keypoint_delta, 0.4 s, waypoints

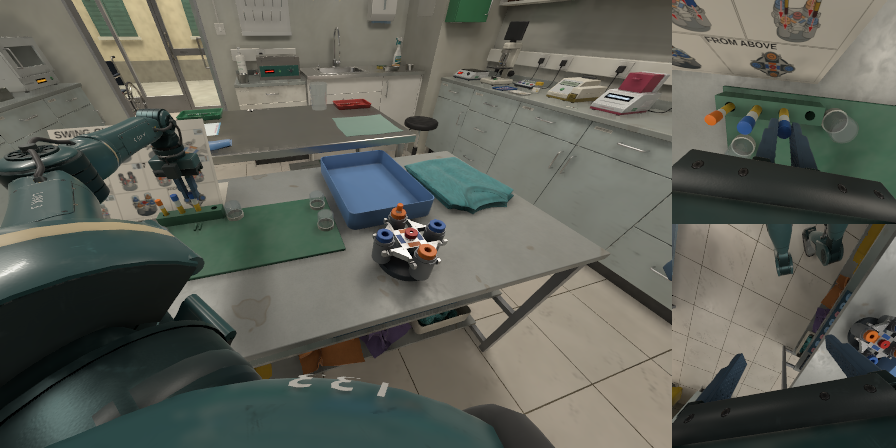R 351 155 86, 0 100 0, -82 0 57, 110. L -445 381 579, -2 100 0, 99 2 14, 17. Base. Head 35 41. Camera 487, 0 66 76, 100 0 0

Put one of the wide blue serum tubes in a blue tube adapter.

L504438499483500498517501503 B500500500 E500500
